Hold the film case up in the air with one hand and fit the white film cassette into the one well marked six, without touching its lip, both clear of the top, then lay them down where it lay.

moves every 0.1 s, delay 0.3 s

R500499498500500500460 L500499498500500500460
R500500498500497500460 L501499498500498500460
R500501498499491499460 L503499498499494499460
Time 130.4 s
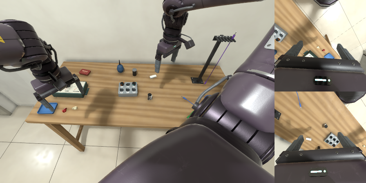C549 R534598375500600500426500432110e580504319 L432601326500600500426500432110e432500250

R500503498498485498460 L505499497499491498500
R498505498498480497463 L507499497499488498500
R498506497499477497500 L508498497498485498500
R499506497498474497500 L509498497498484498500
R500506498498473496500 L509498496499483497500
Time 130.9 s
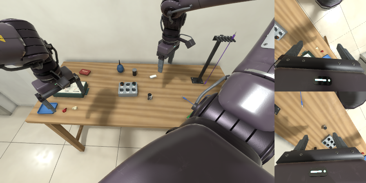C549 R534599375502600498439499421072e577503320 L434601326502600498434500425110e431500250

R499507499499473496500e485498508 L509498496499483497500
R498507498500473495500e489501509 L509498496499483497460
R499507498500473495500e490502508 L510498497499483496473
R500508499500473495500e494505508 L510498497499483496500
R499508499501473495500e493504507 L510498497499483496500
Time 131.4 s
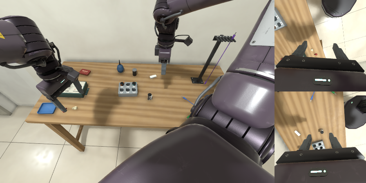C549 R533604375510599498484500401056e570500323 L439600325507600497461500408076e428502250

R498508500501473496500e493501505 L510498497499483496500
R499508499502473496500e498505506 L509498497500483496500
R499508500503473495500e499505505 L509498498500483497500
R498508500503473495500e495500503 L510498498500483496500
R498509500503474496500e494498502 L510498498501483496500
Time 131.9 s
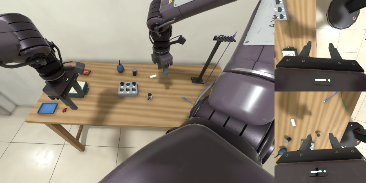C549 R532608375519598507536500407056e567501326 L444599324515599499493500400056e422505249

R497509500504474497500 L509498498501483496500
R497509500504473497500 L509498497501483496500
R497510501505473497500 L509497498501483496500
R497510501505473497500 L510497498502483496500
R496510500505473498500 L510498498502483496500
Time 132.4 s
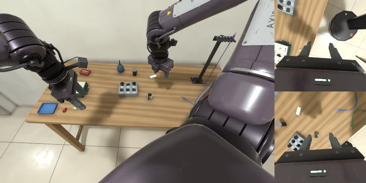C549 R531614376519596523577500436056e567502326 L449598324522597506525500403056e415508247

R496511500506473499500e505502498 L509498499502483496500
R496511500506473499500 L508498499503483496500
R495511500507473499500 L508498499503483496500
R494512499507473500500 L508497499503484496500
R495513499506473501500 L509497499504484496500
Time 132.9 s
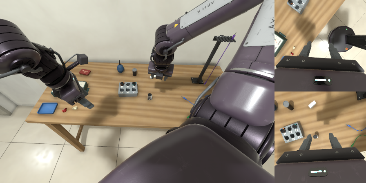C549 R529621377507592539599500483056e569502325 L454597324525595517556500417056e408512243

R495513499506474502500e509506499 L509498499504483497500
R494513498507473502500e507507501 L508498499504483497500
R494514498507473503500e508511504 L507497499505483497500
R493515498506473504500e508515506 L507498499505483497500
R494516497506473505500e508519509 L508498499505484497500
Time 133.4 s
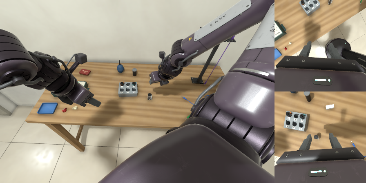C549 R526628378483586548594500533056e575504323 L459596324524592531579500439056e403516240

R494516497506473505500 L507497499505484497500
R494516497506474506500 L507497499506484498500
R495516495505477506500 L506498498505486499500
R496514496504480506500 L505498498505488499500
R496511497503484505500 L504498499504490499500
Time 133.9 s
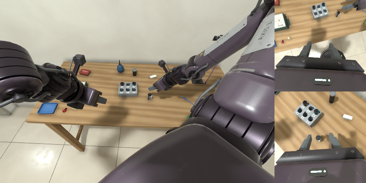C549 R522637377453578541566500575056e579512327 L463595325517587546594500467056e401518240

R497509496502487504500 L502498499503492499500
R497505497501492503500 L501498499502495500500
R499502498501497501500
L500500498
hold
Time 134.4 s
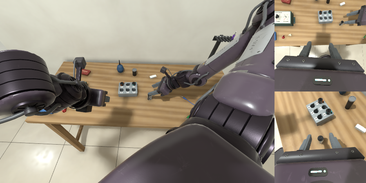C549 R520644376435571528539500592056e583525330 L465595325508583555599500486056e403518242

R500498499
hold
L500499498
R500498498 L500499497
R500497498 L500499497
hold
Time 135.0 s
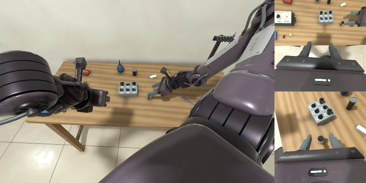C549 R520644376435571527538500592056e583526331 L465595325507583555599500487056e403517242

hold
R499501499
R498507499499501500500
R497514500499502500500
R496519500500502500500
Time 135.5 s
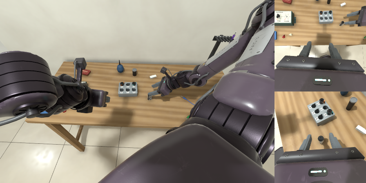C549 R520644376435571527538500592056e583525331 L465595324507583555599500487056e403517242

R496520500
R497517500
R498511500
R499505499
hold
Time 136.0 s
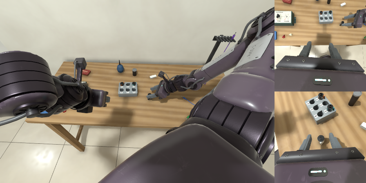C549 R518652376435571528540501592056e586535331 L465595324507583555599500487056e403517242

hold
R500499498500500500460
R500499499500500500460
R500499499500500500460
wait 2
R500498498500500500460
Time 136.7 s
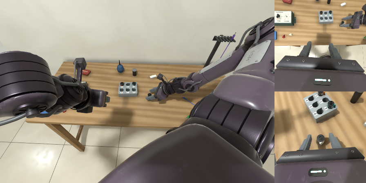C549 R517656377435571528540501592056e588539331 L465595324507583555599500487056e403517242

R500498498500500500467
hold
R500498499500501500500
R497493498500502500500
R494487495500504500500
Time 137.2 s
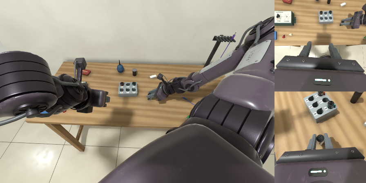C549 R517656377435571528540501592024e588539331 L465595324507583555599500487056e403517242

R487484491500509500500
R480485488501514500500
R474488485501519500500
R470490482500522500500
R467492480500525500500
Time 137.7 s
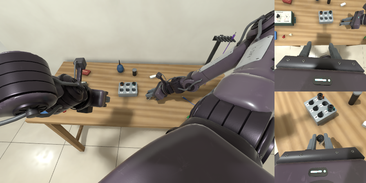C549 R514651375437571532547501588024e586535331 L465595324507583555599500487056e403517242

R466494479500527499500
R467496479501527499500
R468497480501526500500e492590486
R471499481501523500500e477575493
R473500482501519500500e466554502
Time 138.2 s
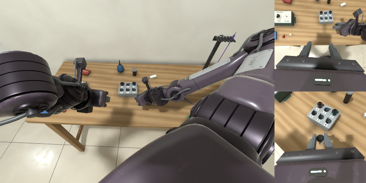C549 R498647366457571556580501560024e591550329 L465595324507583555599500487056e403517242

R477503482500518500500e457535513
R476505482500519500500e449523520
R474506482500520499500e444524517
R475506483500519499500e446526506
R479510481500517500500e453524499
